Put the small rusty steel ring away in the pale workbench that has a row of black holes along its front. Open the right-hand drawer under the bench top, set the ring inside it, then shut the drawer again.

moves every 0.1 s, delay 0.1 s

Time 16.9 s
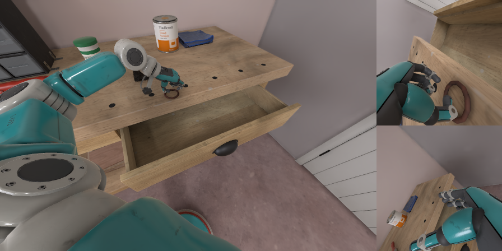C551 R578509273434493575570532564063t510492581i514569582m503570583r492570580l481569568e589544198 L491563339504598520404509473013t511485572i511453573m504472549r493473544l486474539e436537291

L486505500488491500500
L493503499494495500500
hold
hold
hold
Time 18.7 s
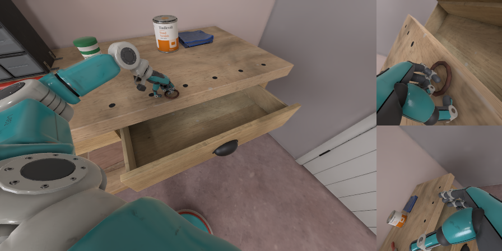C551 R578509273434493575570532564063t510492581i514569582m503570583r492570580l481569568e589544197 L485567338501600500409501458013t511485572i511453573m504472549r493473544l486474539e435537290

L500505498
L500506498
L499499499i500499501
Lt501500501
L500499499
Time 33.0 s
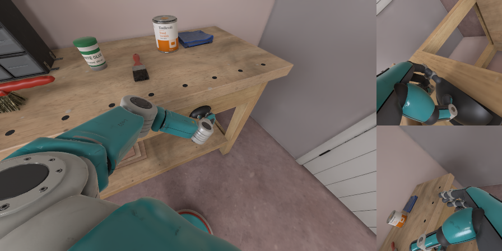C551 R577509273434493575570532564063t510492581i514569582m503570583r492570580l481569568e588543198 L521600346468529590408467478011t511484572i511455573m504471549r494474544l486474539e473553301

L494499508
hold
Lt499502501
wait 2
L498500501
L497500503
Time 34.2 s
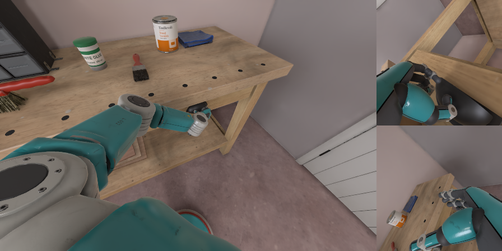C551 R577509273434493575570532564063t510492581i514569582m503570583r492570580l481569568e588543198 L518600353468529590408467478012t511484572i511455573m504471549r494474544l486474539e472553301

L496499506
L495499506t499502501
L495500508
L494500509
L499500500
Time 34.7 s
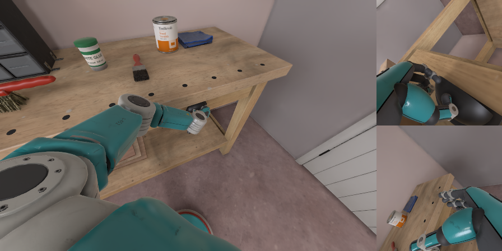C551 R577509274434493575570532564063t510492581i514569582m503570583r492570580l481569568e588543199 L517600355468529590408467478011t512484569i511455573m504471549r494474544l486474539e472553303

Lt497503504
Lt497503504
L497499501
Lt498502504
Lt497503503
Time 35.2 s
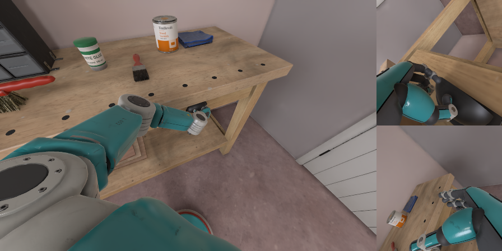C551 R577509274434493575570532564063t510492581i514569582m503570583r492570580l481569568e588543198 L518600354468529590408467478011t511484572i511455573m504471549r494474544l486474539e472553302

L499500499t496513502i499490500
L502500491500501500500t496519501i499487500
L507500480t496520499
L512499468t500509498
L514499464t502498499
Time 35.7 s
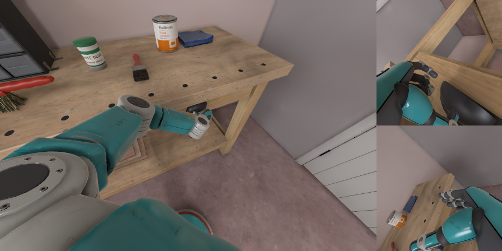C551 R577509273434493575570532564063t510492581i514569582m503570583r492570580l481569568e588543197 L520600348468529590408467478035t507501573i510442573m504471549r494474544l486474539e472553301

L512499469t503496500
L509499478t502496500
L504499489
hold
hold
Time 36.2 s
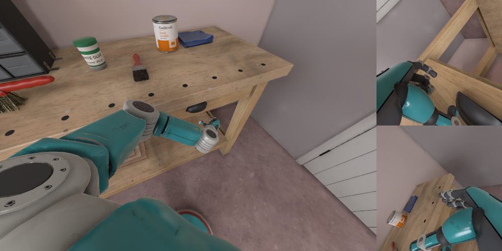C551 R578509273434493575570532564063t510492581i514569582m503570583r492570580l481569568e588543197 L525600337469529590408467479031t510497573i510442573m504471549r494474544l486474539e474555300

hold
hold
hold
hold
hold
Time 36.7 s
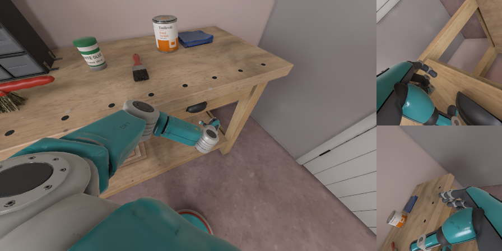C551 R578509273434493575570532564063t510492581i514569582m503570583r492570580l481569568e588543197 L525600337469529590408467479031t510497573i510442573m504471549r494474544l486474539e474555300

hold
hold
hold
hold
hold
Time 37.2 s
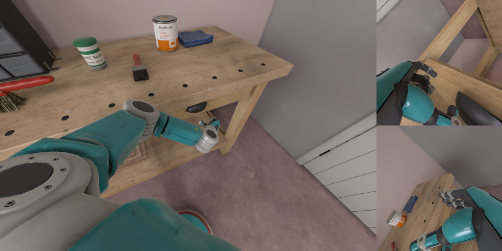C551 R578509273434493575570532564063t510492581i514569582m503570583r492570580l481569568e588543197 L525600337469529590408467479031t510497573i510442573m504471549r494474544l486474539e474555300

done
